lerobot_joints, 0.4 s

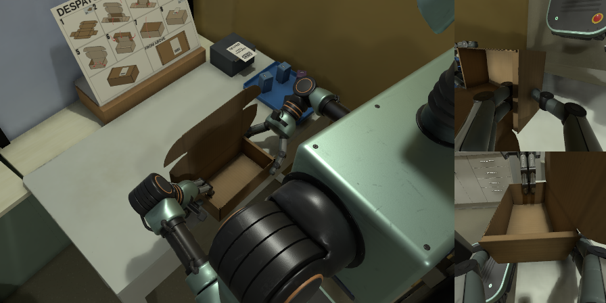R joints 11 9 72 69 -96 -12, 438 -103 39, -13 87 -47, 99 15 0, 116, tips 0 -67 146, 12 67 147, -12 66 147. L joints -6 0 107 36 -93 -76, 409 104 44, 10 -58 -81, -13 80 -59, 8, tips 0 9 142, 12 -15 146, -12 -15 146. Torso joints 716. Base. Camera -22 375 926, 47 -38 -80, -60 -80 3
{"right_j1.pos": 10.8, "right_j2.pos": 9.0, "right_j3.pos": 71.7, "right_j4.pos": 69.5, "right_j5.pos": -96.4, "right_j6.pos": -12.1, "right_grip.pos": 92, "right_thumb_x.pos": 0.0, "right_thumb_y.pos": -67.1, "right_thumb_z.pos": 146.4, "right_index_x.pos": 11.5, "right_index_y.pos": 66.8, "right_index_z.pos": 147.3, "right_middle_x.pos": -11.5, "right_middle_y.pos": 65.7, "right_middle_z.pos": 147.2, "left_j1.pos": -5.8, "left_j2.pos": 0.4, "left_j3.pos": 106.8, "left_j4.pos": 35.7, "left_j5.pos": -93.0, "left_j6.pos": -75.9, "left_grip.pos": 6, "left_thumb_x.pos": 0.0, "left_thumb_y.pos": 9.5, "left_thumb_z.pos": 142.1, "left_index_x.pos": 11.5, "left_index_y.pos": -15.2, "left_index_z.pos": 145.6, "left_middle_x.pos": -11.5, "left_middle_y.pos": -15.5, "left_middle_z.pos": 145.6, "t1.pos": 715.8, "forward.pos": 0.0, "left.pos": 0.0, "turn_left.pos": 0.0}

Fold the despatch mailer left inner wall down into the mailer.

{"right_j1.pos": 10.7, "right_j2.pos": 9.1, "right_j3.pos": 71.7, "right_j4.pos": 69.6, "right_j5.pos": -96.4, "right_j6.pos": -12.0, "right_grip.pos": 80, "right_thumb_x.pos": 0.0, "right_thumb_y.pos": -60.3, "right_thumb_z.pos": 148.3, "right_index_x.pos": 11.5, "right_index_y.pos": 62.5, "right_index_z.pos": 148.6, "right_middle_x.pos": -11.5, "right_middle_y.pos": 60.0, "right_middle_z.pos": 148.1, "left_j1.pos": -6.4, "left_j2.pos": 4.1, "left_j3.pos": 105.1, "left_j4.pos": 44.0, "left_j5.pos": -89.6, "left_j6.pos": -76.3, "left_grip.pos": 0, "left_thumb_x.pos": 0.0, "left_thumb_y.pos": 6.0, "left_thumb_z.pos": 141.1, "left_index_x.pos": 11.5, "left_index_y.pos": -6.5, "left_index_z.pos": 142.3, "left_middle_x.pos": -11.5, "left_middle_y.pos": -5.8, "left_middle_z.pos": 142.0, "t1.pos": 715.8, "forward.pos": 0.1, "left.pos": 0.0, "turn_left.pos": 0.0}
